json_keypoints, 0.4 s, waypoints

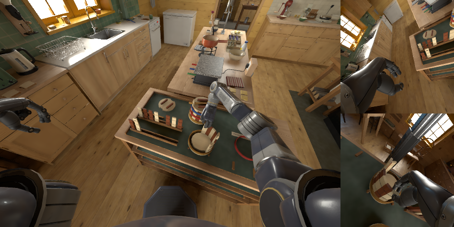R 510 -237 150, -2 2 -100, -92 38 3, 9, tips 15 34 124, 24 58 125, 7 59 125, -10 43 56, -22 42 51. L 313 434 453, 0 0 -100, -100 0 0, 23, tips 15 -28 124, 24 -66 125, 6 -65 125, -10 -40 66, -21 -39 59. Base. Head 0 52. Camera 110 1 771, 62 0 -78, 0 -100 0
{"right": {"points": [512.8, -239.3, 269.6, 523.7, -242.3, 149.2, 496.6, -231.1, 150.1], "thumb": [14.6, 33.8, 124.4], "index": [23.9, 57.7, 125.4], "middle": [6.6, 58.6, 125.1], "ring": [-10.0, 43.1, 56.0], "little": [-22.1, 41.8, 50.6]}, "left": {"points": [313.7, 434.8, 573.2, 291.9, 434.5, 453.2, 334.9, 434.5, 453.1], "thumb": [15.0, -27.7, 124.5], "index": [23.7, -66.0, 125.3], "middle": [6.0, -65.4, 125.0], "ring": [-9.8, -39.7, 65.8], "little": [-20.9, -38.8, 59.5]}, "base": [0.0, 0.0, 0.000], "head": [0.002, 0.900]}

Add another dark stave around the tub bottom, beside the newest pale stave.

{"right": {"points": [509.9, -243.5, 322.0, 525.6, -251.3, 201.4, 494.1, -222.5, 202.9], "thumb": [14.7, 27.8, 124.4], "index": [23.9, 65.7, 125.4], "middle": [6.6, 65.6, 125.1], "ring": [-9.9, 42.1, 60.5], "little": [-21.1, 39.7, 55.6]}, "left": {"points": [313.1, 434.6, 573.4, 291.7, 434.4, 453.4, 334.3, 434.5, 453.4], "thumb": [15.1, -27.9, 124.5], "index": [22.9, -65.6, 125.5], "middle": [6.0, -65.6, 125.5], "ring": [-9.9, -39.8, 65.8], "little": [-21.4, -38.8, 60.1]}, "base": [0.4, 0.3, 0.001]}
